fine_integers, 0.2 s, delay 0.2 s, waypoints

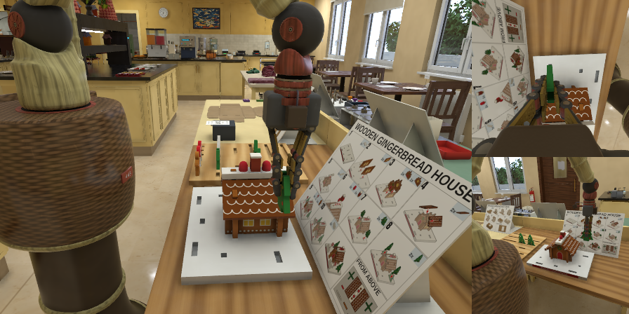R 621 -183 188, -1 1 -100, -98 -20 1, 11. Base. Camera 594 -718 445, -12 93 -35, 99 13 1
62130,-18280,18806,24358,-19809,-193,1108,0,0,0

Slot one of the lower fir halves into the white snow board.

62168,-18374,11344,24021,-20238,15,0,-18,57,0
